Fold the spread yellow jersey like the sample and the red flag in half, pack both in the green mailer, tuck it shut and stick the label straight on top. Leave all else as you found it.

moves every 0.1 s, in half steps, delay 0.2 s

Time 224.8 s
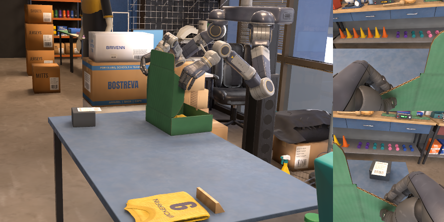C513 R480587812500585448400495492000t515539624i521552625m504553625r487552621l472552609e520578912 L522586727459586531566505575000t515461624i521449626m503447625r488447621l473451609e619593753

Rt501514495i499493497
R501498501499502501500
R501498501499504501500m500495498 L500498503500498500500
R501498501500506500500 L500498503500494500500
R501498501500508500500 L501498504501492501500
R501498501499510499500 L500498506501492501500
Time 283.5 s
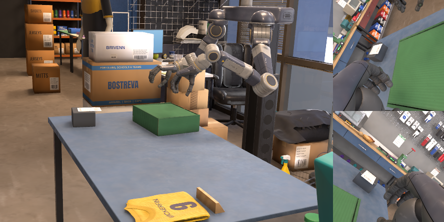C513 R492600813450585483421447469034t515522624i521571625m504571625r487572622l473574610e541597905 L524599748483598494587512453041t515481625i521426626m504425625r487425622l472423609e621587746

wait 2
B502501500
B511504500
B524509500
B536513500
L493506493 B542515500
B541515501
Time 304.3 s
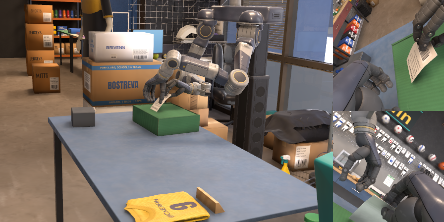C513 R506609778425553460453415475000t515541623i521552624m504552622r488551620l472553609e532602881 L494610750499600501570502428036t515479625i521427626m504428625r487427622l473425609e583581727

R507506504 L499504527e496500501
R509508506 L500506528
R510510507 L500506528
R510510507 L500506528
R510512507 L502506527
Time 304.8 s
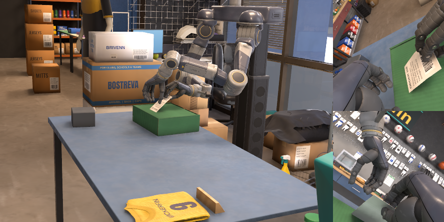C513 R507612779426553460453415475000t515541623i521552624m504552622r488551620l472553609e532603881 L493611756499600501570502428036t515479625i521427626m504428625r487427622l473425609e583582728

R510512507 L503506525
R509512506 L504506527
R507512504 L506508528
R507514504 L506508525
R507514504 L509508525
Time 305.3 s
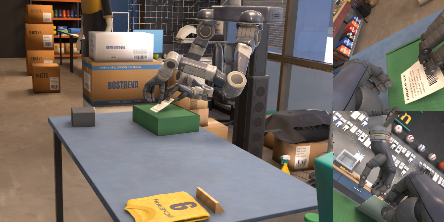C513 R509615780425553460453415475000t515541623i521552624m504552622r488551620l472553609e533603882 L493613763499600501570502428036t515479625i521427626m504428625r487427622l473425609e582584730

R506512506 L510510527
R504512504 L511510525
R503512503 L511508525
R504510501 L510508521
R503508503 L509508517
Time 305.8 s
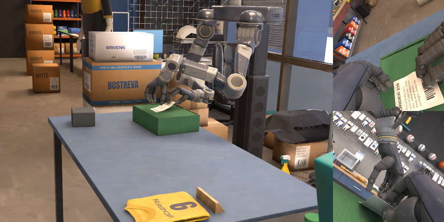C513 R510620781425553460453415475000t515541623i521552624m504552622r488551620l472553609e533603881 L496616771499600501570502428036t515479625i521427626m504428625r487427622l473425609e584588733

R503506503 L507506513
hold
hold
L501498501
hold
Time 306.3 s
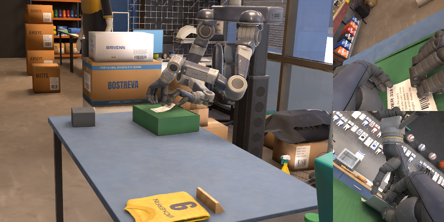C513 R511622781425553460453415475000t515541623i521552624m504552622r488551620l472553609e534603881 L497618774499600501570502428036t515479625i521427626m504428625r487427622l473425609e585589734

hold
L501504501
L500508500
L500510500
L501510501
L501510501
L500510500
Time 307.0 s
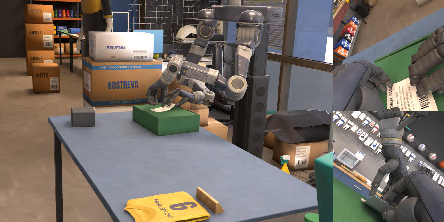C513 R511622781425553460453415475000t515541623i521552624m504552622r488551620l472553609e534603881 L497620774499600501570502428036t515479625i521427626m504428625r487427622l473425609e585590735

L499510501
L499510501e499496496
L500510500
L500506500
L501504501
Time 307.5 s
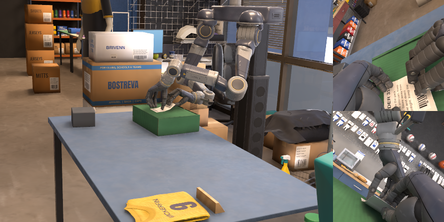C513 R511622781425553460453415475000t515541623i521552624m504552622r488551620l472553609e534603881 L496623773499600501570502428036t515479625i521427626m504428625r487427622l473425609e586590735

L501504501
L501506501
L501506501
L501500501
hold
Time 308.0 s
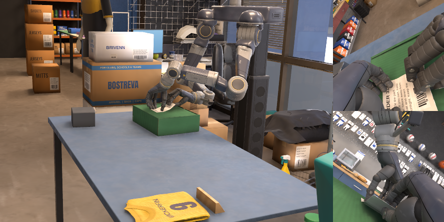C513 R511622781425553460453415475000t515541623i521552624m504552622r488551620l472553609e534603881 L496624773499600501570502428037t515479625i521427626m504428625r487427622l473425609e586590735

hold
hold
hold
hold
hold
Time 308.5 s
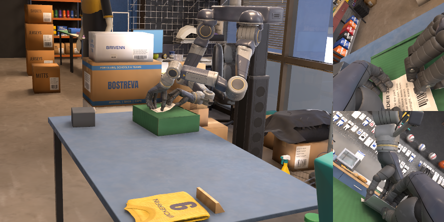C513 R511622781425553460453415475000t515541623i521552624m504552622r488551620l472553609e534603881 L496624773499600501570501428036t515479625i521427626m504428625r487427622l473425609e586590735

Lt500500499
L501502501
L501504501
L501504501
L501506501
Lt500500501
Lt500498500i500503499
Lt501493500i500505499m500502500
Lt501490499i500506499m500503500
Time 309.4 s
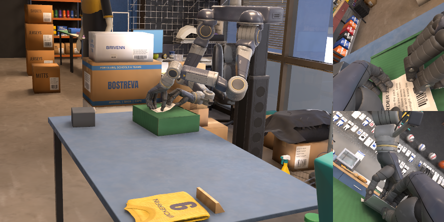C513 R511622781425553460453415475000t515541623i521552624m504552622r488551620l472553609e534603881 L496625773499600501570502428037t515479624i521427626m504428625r487427622l473425609e586590735

Rt500508497i500491496 Lt501501501i500498501m500500501
hold
Lt500506501m500498501
Lt500506501m500497500
Rt500509497i499493497 Lt500507501i500498500
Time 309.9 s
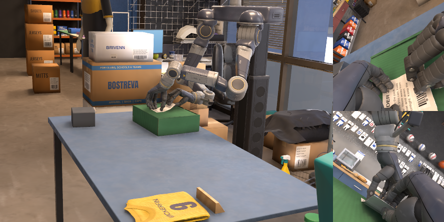C513 R511622781425553460453415475000t515541623i521552624m504552622r488551620l472553609e534603881 L496625773499600501570502428030t515475624i521430625m504430625r487427622l473425609e586590735

Lm500497500
Rt500504499i499497499m500498499 Lt501507501m500499500
Rt500499500i501500500m500501500 Lt501508501m500501500
Rt500498500i500502500m500502500r500502500l500502500
Rt500497500i500503500m500503500r500504500l500504500 Lt501508501
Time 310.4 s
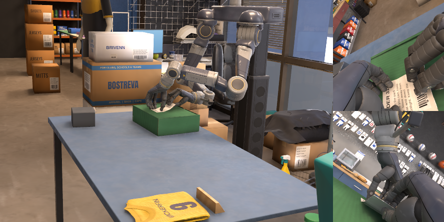C513 R511622781425553460453415475000t515540623i521552624m504552622r488551620l472553609e534603881 L496625774499600501570502428034t515476624i521427626m504427625r487427622l473425609e586590735

Rt500496500i500504500m500504500r500505500l500505500 Lt501508501i500501500
Rt500492500i500508500m500507501r500509500l500507500
Rt500491501i500508501m500507502r500510501l500510500 Lt501508501
Rt500491501i499507501m500506502l500507500
Rt499493501m500504502l500506500
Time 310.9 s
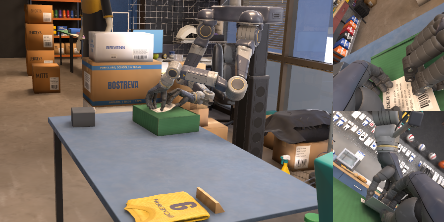C513 R511622781425553460453415475010t515534623i522558624m504559623r488558620l472560609e534603881 L496625774499600501570502428035t515478624i521428626m504428625r487427622l473425609e585590735

Rt499495501r500502501l500502500
R501498501
R501498501i500501500m500501500
R501496501t499498500 Lt500508501
Rt499499500
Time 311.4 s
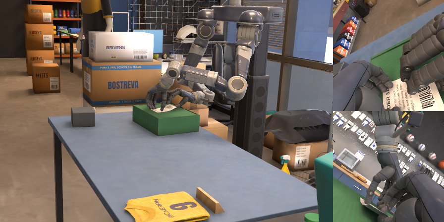C513 R511621781425553460453415475022t515527624i521564625m504564625r488565622l472567609e534603881 L496624774499600501570502428036t515479624i521428626m504428625r487427622l473425609e585590735

R506496503t499500500
R507496504t499501500
R510496504t499502500
R514496508 Lt499505500
R520496511t498502500
